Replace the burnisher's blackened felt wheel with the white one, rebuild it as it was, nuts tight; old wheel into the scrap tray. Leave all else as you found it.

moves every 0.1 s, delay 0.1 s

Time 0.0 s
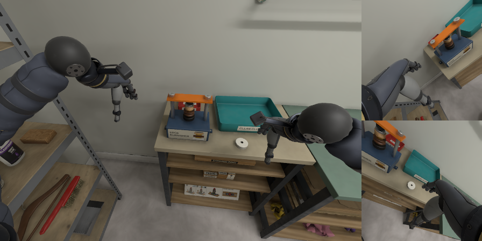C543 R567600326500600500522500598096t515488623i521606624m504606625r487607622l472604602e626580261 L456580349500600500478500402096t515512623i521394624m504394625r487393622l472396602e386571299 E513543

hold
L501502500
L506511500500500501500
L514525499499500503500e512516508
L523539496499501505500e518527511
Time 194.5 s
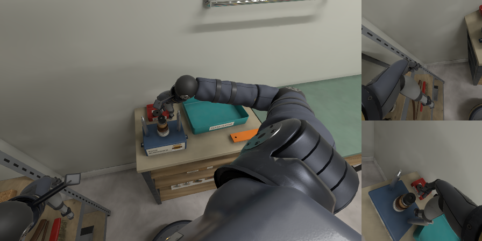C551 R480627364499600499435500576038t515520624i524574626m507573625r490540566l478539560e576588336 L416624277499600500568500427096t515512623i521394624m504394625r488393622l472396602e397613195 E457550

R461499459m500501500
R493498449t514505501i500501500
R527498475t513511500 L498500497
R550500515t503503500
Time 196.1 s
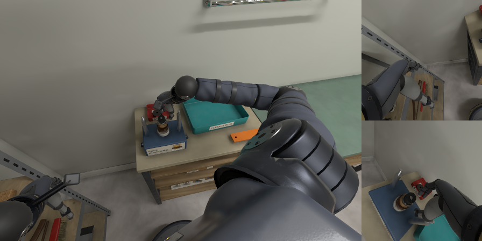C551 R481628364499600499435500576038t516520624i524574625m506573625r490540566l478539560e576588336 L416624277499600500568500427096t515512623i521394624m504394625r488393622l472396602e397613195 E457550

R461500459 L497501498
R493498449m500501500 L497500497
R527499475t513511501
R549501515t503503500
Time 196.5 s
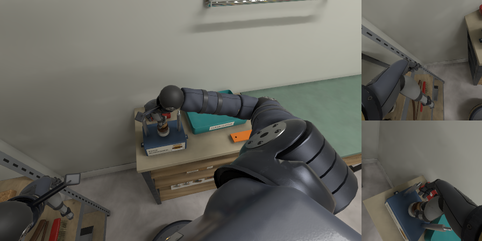C550 R479627350500600500435500576040t515519624i524574625m506575625r490540566l478539560e576593336 L416624277500600500568500427096t515512623i521394624m504394625r487393622l472396602e399613196 E457550

R538501541t500501500
R508502549t498499500m497486498
R474501524i497492499m499496499 L502500502
R450500484i499498500m500499500e449537509
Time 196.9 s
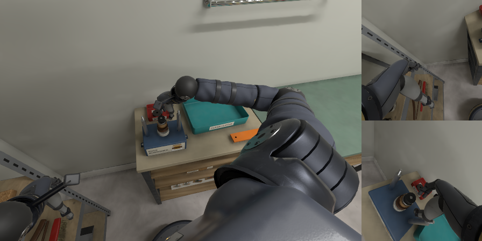C551 R481628363499600499435500576039t515520624i524574625m506573625r490540566l478539560e576589336 L416624277499600500568500427096t515512623i521394624m504394625r488393622l472396602e397613195 E457550

R461499459 L497501498
R494498451t514506501i500501500
R528500476t510510500 L499500497
R549500516t502503500
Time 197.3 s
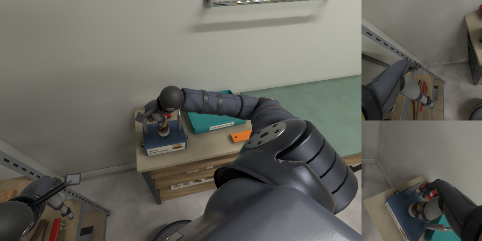C550 R479628350500600500435500576040t515519624i523574625m507575625r490540566l478539560e576593336 L416624277500600500568500427096t515512623i521394624m504394625r487393622l472396602e399613196 E457550

R538500541t500501500 L503499502
R508502549m497486498
R473501524t499499500i499493499m499496499 L502499502
R450501484i500498500
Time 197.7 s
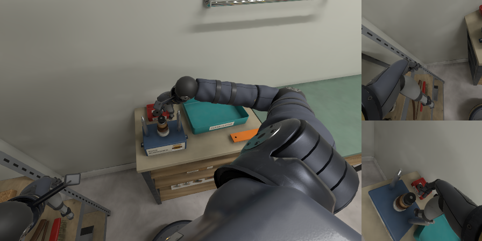C551 R483628364500600500435500576039t516520624i523575625m506574625r490540566l478539560e581585335 L416624277500600500568500427096t515512623i521394624m504394625r487393622l472396602e397613195 E457550

R461499459m500501500
R493497451t514506501
R527498477t511510500e532481494 L499500497
R549501516t502503500e554453494
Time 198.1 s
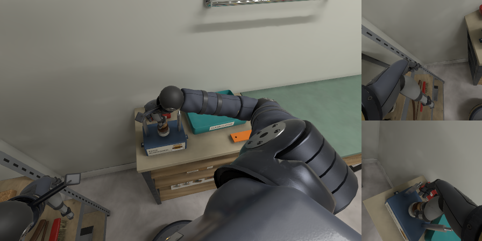C550 R476628349500600500434500575040t514518624i524574625m506574625r490540566l478539560e571596336 L417624277500600500568500427096t515512623i521394624m504394625r487393622l472396602e399613196 E457550

R538501541 L503499502
R508502547t498499500m497487498
R474500522i498493499m499496499
R451500483i500499500m500499500
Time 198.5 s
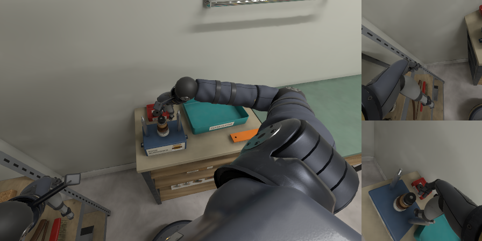C551 R481629363499600499435500576039t515520624i524574625m506573625r490540566l478539560e576589336 L416624277499600500568500427096t515512623i521394624m504394625r488393622l472396602e397613195 E457550

R461499460
R492497453t513507501
R527499479t509509500 L499500498
R549500517t502503500
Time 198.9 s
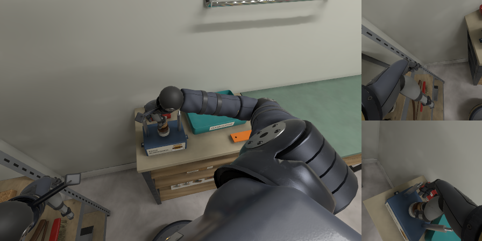C550 R476628349500600500434500575040t514518624i524574625m506574625r490540566l478539560e571596336 L416624277500600500568500427096t515512623i521394624m504394625r487393622l472396602e399613196 E457550

R538500540
R509502547t499499500m496488498
R478501524i496493499 L503499503
R454500485i499499500m500499500e451535509
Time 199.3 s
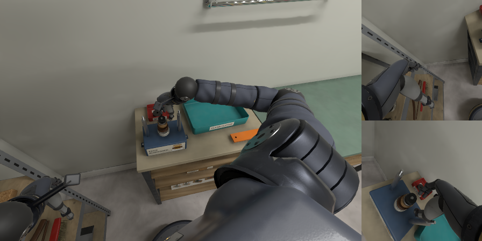C551 R483628364500600500435500576039t515520624i524574626m506574625r490540566l478539560e581586335 L416624277500600500568500427096t515512623i521394624m504394625r487393622l472396602e397613195 E457550

R462499460
R491498452t513504501 L497501497
R523498476t517510501 L497500496
R547500516t504503500
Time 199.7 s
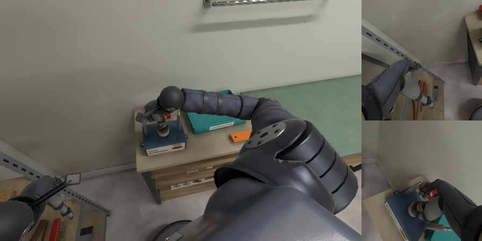C550 R476628350500600500434500575041t514518624i523574626m507574625r490540566l478539560e571596336 L416624277500600500568500427096t515512623i521394624m504394625r487393622l472396602e399613196 E457550

R535500531t500501500
R502501520m496488498 L504500503
R482501503i497491499 L504500503
R484499497i499495499m500499500 L500500500
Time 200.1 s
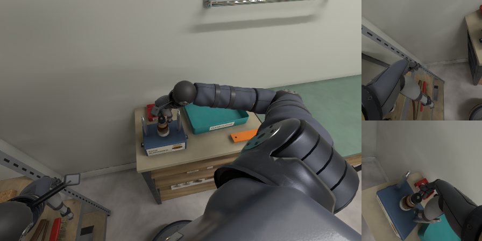C551 R481628356500600499435500576039t516520624i523575626m506573625r490540566l478539560e577590335 L416624277500600500568500427096t515512623i521394624m504394625r487393622l472396602e397613195 E457550

R493499498t499500500i500499500
R498499499m500501500 L499500498
hold
hold
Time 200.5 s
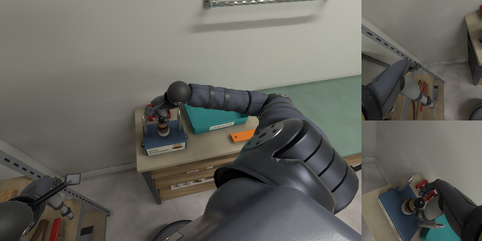C550 R480628357500600500435500576039t515520624i523574626m507574625r490540566l478539560e577591336 L416624277500600500568500427096t515512623i521394624m504394625r487393622l472396602e398613196 E457550

hold
hold
hold
Rt500504500i500494500m500495500
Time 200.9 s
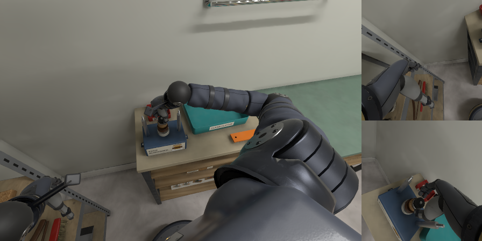C550 R480628357500600500435500576039t515520624i523574626m506574625r490540566l478539560e576591336 L416624277500600500568500427096t515512623i521394624m504394625r487393622l472396602e398613196 E457550

hold
Rt500504500i500494500m500495500
Rt500504500i500494500m500495500
Ri500494500m500495500
